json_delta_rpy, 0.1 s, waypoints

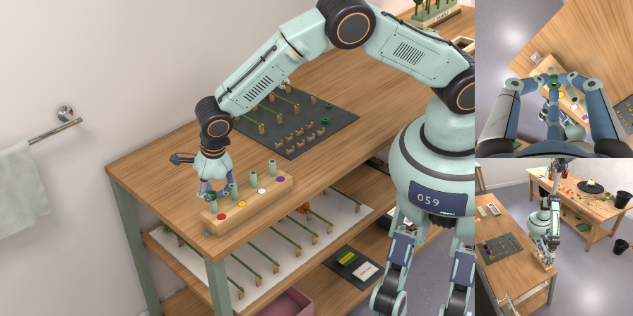R 367 -484 112, -6 -20 -98, -100 0 6, 17, tips 0 -16 146, 14 8 145, -16 9 146. Base. Camera 1223 197 1001, -67 -46 -59, -51 86 -10

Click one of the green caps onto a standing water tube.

{"arm": {"position": {"x": -1.4, "y": -4.2, "z": -1.1}, "rotation": {"roll": 1.7, "pitch": -0.5, "yaw": 0.0}, "grip": 0.02, "thumb": {"thumb_x": 0.0, "thumb_y": 10.0, "thumb_z": -4.5}, "index": {"index_x": -11.8, "index_y": -6.6, "index_z": -6.1}, "middle": {"middle_x": 14.6, "middle_y": -8.4, "middle_z": -7.3}}, "base": {"forward": -0.2, "left": -0.5, "turn_left": 0.0}}
